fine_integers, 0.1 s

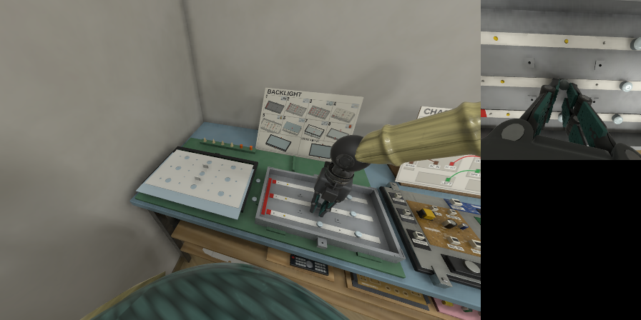R 509 -40 47, 0 0 -100, -2 -100 0, 17. Base. Head 30 42. Camera 123 41 521, 64 37 -67, 50 -87 0
50909,-4008,4715,-31382,376,-35,1668,0,0,0,5211,7332

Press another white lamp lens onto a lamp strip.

50891,-4030,4343,-31386,373,-42,769,2,3,1,5211,7332
